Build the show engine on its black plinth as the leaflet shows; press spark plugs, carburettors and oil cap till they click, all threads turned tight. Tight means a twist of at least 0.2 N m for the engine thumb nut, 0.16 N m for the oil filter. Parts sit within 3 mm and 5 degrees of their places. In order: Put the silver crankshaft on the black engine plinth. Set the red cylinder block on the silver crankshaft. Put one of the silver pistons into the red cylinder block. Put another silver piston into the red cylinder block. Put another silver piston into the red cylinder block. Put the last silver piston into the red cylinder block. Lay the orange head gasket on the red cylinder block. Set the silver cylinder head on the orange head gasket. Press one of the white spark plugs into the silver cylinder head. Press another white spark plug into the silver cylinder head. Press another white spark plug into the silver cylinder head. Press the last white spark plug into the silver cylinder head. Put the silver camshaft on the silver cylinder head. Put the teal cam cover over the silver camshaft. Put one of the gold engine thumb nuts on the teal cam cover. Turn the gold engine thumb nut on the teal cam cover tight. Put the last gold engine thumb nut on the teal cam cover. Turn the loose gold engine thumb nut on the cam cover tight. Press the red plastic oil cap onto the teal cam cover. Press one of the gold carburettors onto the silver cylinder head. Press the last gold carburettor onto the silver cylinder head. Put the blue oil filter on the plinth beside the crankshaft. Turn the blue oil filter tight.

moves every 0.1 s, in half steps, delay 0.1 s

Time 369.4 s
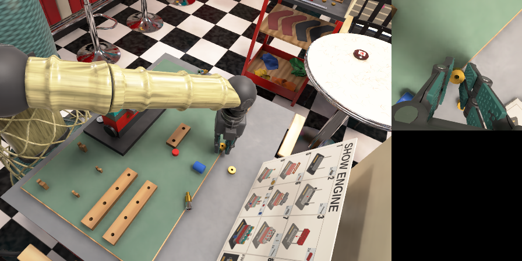C553 R538668368501600500600499494021e428572326

R421430544500480500500
R411436553501478502500e452432479
R408444554501476502500e452434483
R408444554501476502500
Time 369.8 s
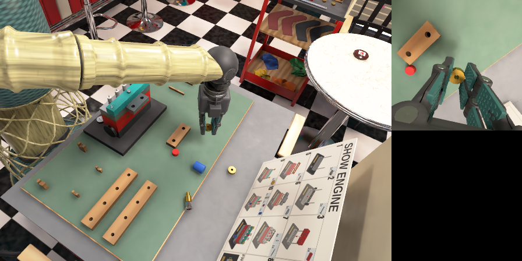C553 R521654378502600500600498509021e418557322

R408444554501476502500
R407444552501476502500
R408444554502474504500
R408444554502476504500
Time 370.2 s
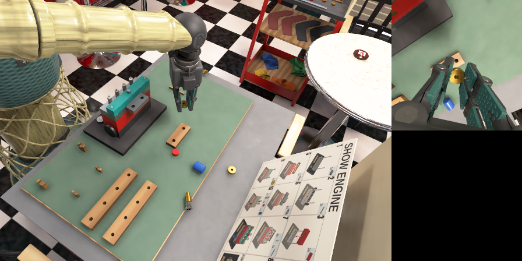C553 R501642389502600500596498527021e407547318

R408444554499476503500
R410446553501476502500e460456497
R418466548501478502500e469468498
R432488539501482502500e480484498
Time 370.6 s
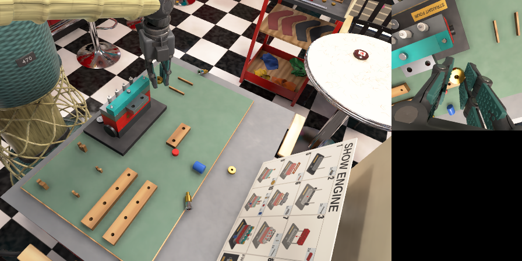C553 R481630401502600500590498544021e399538317

R460510523501488502500
R484522509
R499518503
R500508500
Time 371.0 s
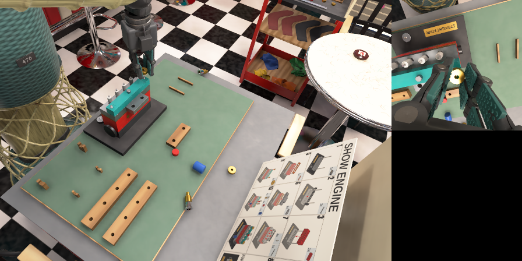C553 R474632405501600500587499550021e399538317

hold
hold
R502502499
R502506499
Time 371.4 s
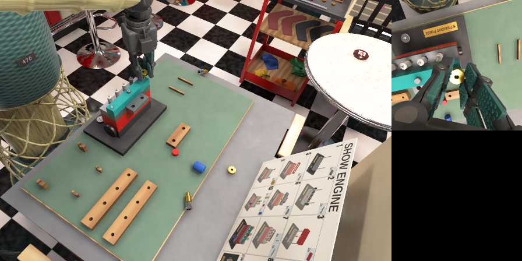C553 R474633405501600500587499550021e399538317

R500508500
R500506500500508500500
R501504502501544502500
R501504502501584502500
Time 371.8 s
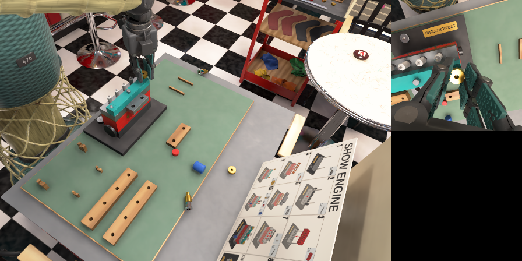C553 R474635404501600500590499544021e399537318

R499502503500604500500e483442548
R501502502500608500500
R501502502500608500500
R501502502499608498500e480438565
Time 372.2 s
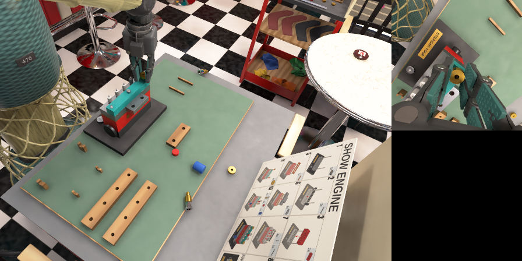C553 R474635405500600501595500470021e395526328

R501502502500608500500e479438574
R501502502500606500500
R501502502500608500500e478446583
R501502502500608500500
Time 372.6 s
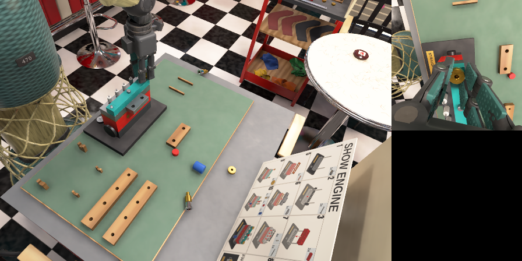C553 R474635404501600501544500410021e391513344

R501502502500608500500e482452592
R501502502500608500500
R502502504500608500500e484462600
R502502504500608500500
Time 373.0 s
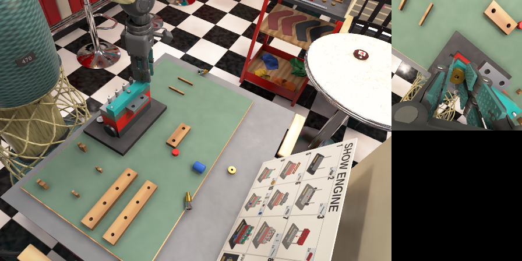C553 R474635404501600501465501406021e387504364

R502502504500604500500
R502502504501602502500e494488552
R502500504501602502500e501498517
R501500502500602500500e503500501
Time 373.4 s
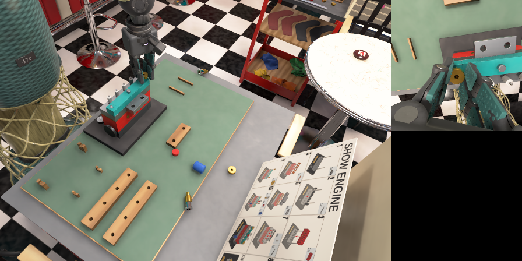C553 R474635404501600500409501459021e385501376

R502500504500604500500e503502497
R502500504503602501500e503502497
R502500504502572499500e502502499
R502500504500530500500
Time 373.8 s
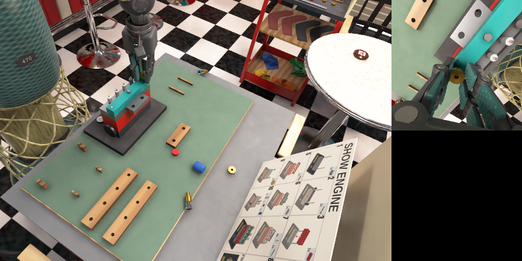C553 R474635404501600500405501531021e385500376

hold
hold
R502500504502500499510
R502500504502500499509
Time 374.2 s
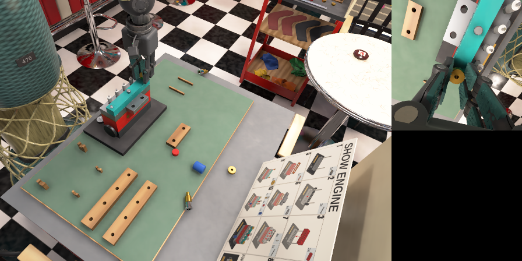C553 R474635404501600500407501538021e385500376

hold
hold
R499500498500484500500
R499496498498442501500
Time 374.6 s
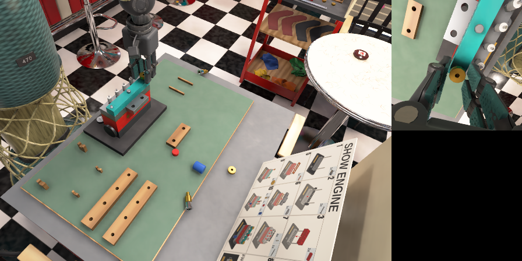C553 R474635405501600500407501537030e385501374

R499494498498404501500
R499496498500388500500
R499498498500386500500e517542397
R500500500500386500500
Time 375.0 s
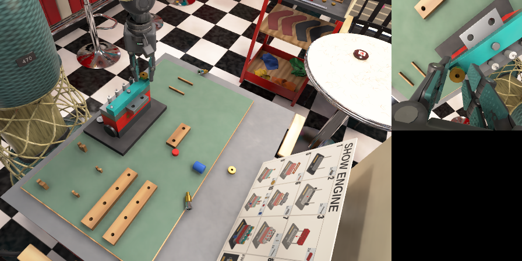C553 R474635404501600500405501468030e388508354

R501500502500386500500e521550411
R500500500500386500500
R500500500500388500500
R500502500500388500500
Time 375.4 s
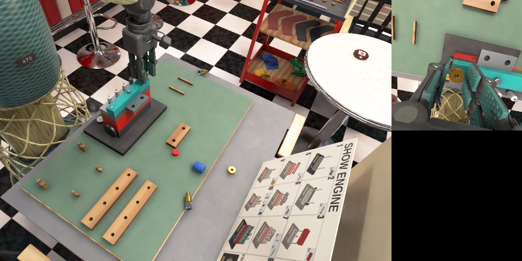C553 R474634404500600500462500407030e393520335

R500502500500386500500e522560434
R501502502500386500500
R499500503500386500500
R500500500500386500500
